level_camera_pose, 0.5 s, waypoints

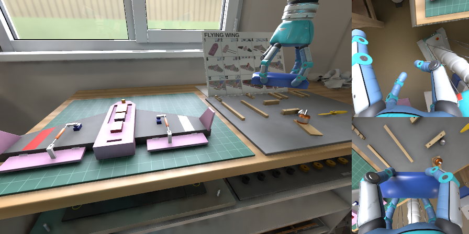R 274 89 402, 1 100 2, 32 2 -95, 81, tips 0 -49 123, 48 0 123, 0 46 123, -45 0 123. L -392 37 22, 0 100 0, 65 0 76, 26, tips 0 20 123, 96 0 108, 0 -19 123, -93 0 111. Base. Head -36 28. Camera 233, 0 46 89, 100 0 0
R569522350501600502532502405081t500500500i500500500m500500500r500500500 L402509255500600500565500576026t500500500i500500500m500500500r500500500 B500500500 E500500

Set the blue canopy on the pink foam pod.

R517522351501600503490503401066t500502500i495500500m500495500r505500500 Lr497500497 E501500
